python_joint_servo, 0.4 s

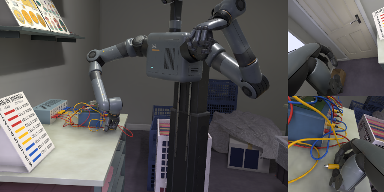R joints 48 63 -100 110 -121 86 43, 249 -312 817, 24 -24 -94, -82 -57 -6, 4, tips 18 32 106, 25 60 107, 6 44 71, -13 40 62. L joints -7 56 56 136 81 -99 13, 392 440 1297, 20 -2 -98, -97 11 -20, 10, tips 18 -28 107, 26 -65 109, 6 -44 75, -13 -40 67. Torso joints 770. Base. Camera 1235 1110 1307, -66 -74 -16, -75 66 4
right.servo_j([0.843, 1.108, -1.748, 1.923, -2.111, 1.506, 0.750])
right.gripper.move(0.004)
right.move_thumb(0.018, 0.032, 0.106)
right.move_index(0.025, 0.060, 0.107)
right.move_middle(0.006, 0.044, 0.071)
right.move_ring(-0.013, 0.040, 0.062)
left.servo_j([-0.125, 0.985, 0.981, 2.380, 1.409, -1.726, 0.220])
left.gripper.move(0.010)
left.move_thumb(0.018, -0.028, 0.107)
left.move_index(0.026, -0.065, 0.109)
left.move_middle(0.006, -0.044, 0.075)
left.move_ring(-0.013, -0.040, 0.067)
torso.move(0.770)
base.move(0.000, 0.000, 0.000)

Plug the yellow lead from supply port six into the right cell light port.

right.servo_j([0.847, 1.116, -1.747, 1.933, -2.109, 1.510, 0.751])
right.gripper.move(0.000)
right.move_thumb(0.017, 0.037, 0.107)
right.move_index(0.025, 0.055, 0.109)
right.move_middle(0.006, 0.044, 0.075)
right.move_ring(-0.013, 0.040, 0.066)
left.move_thumb(0.017, -0.028, 0.107)
left.move_index(0.025, -0.065, 0.108)
left.move_middle(0.006, -0.044, 0.074)
left.move_ring(-0.013, -0.040, 0.066)
